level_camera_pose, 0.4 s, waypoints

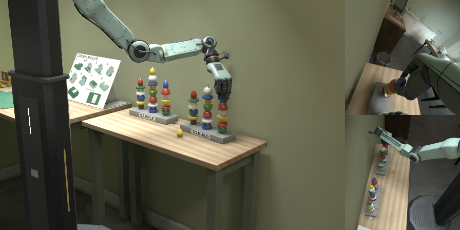R 232 531 2070, 1 100 0, 38 0 -92, 12, tips 19 34 148, 21 77 150, 8 54 76, -13 52 67. Camera 738, 0 28 96, 100 0 0
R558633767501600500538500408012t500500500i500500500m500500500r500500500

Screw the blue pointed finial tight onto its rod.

R558633768500600500544500410015t500498500i500502500m500500501r500499500
